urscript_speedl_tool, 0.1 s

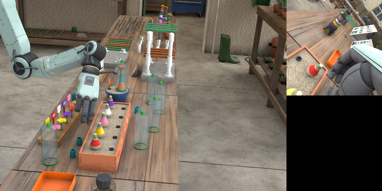R -180 653 1376, -17 98 -5, 4 -4 -100, 18, tips 20 39 146, 30 76 149, 8 77 148, -14 48 78. Base. Camera 817, 2 37 93, 100 -5 0

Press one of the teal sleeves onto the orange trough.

speedl(in_tool([-0.063, 0.055, 0.192, 0.07, -0.05, 0.69]), a=5)
rq_move(190)
set_thumb([0.000, 0.000, 0.000])
set_index([0.000, 0.000, 0.000])
set_middle([0.000, 0.000, 0.000])
set_ring([0.000, 0.000, 0.000])
set_base([0.000, 0.000, 0.00])
